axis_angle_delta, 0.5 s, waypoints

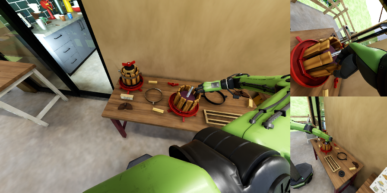R 384 -573 205, 46 -2 -89, 33 93 15, 26, tips 15 26 124, 24 68 125, 6 67 125, -10 40 66. Base. Head -23 53. Camera 119 -29 745, 56 -24 -80, -39 -92 0

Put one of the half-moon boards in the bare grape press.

position: -2.8 3.6 3.6; rotation: 0.94 0.34 0.00 20.2; gripper: 2.7; thumb: 0.0 -0.1 0.0; index: 0.0 0.2 0.0; middle: 0.0 0.2 0.0; ring: 0.0 0.0 -0.1
base: 0.0 0.0 0.0
head: 0.1 0.0
